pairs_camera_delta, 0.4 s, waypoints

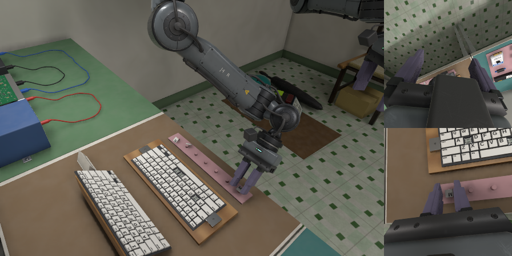R 127 153 685, -51 85 13, -67 -48 57, 25. L 426 -78 614, -9 81 58, 0 58 -82, 94. Base. Camera 569, 2 -77 -63

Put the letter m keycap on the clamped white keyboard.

R: position x=+0 y=+0 z=+0 grip=-14 | L: position x=+0 y=+0 z=+0 | base forward=+0 left=+0 turn_left=+0.0
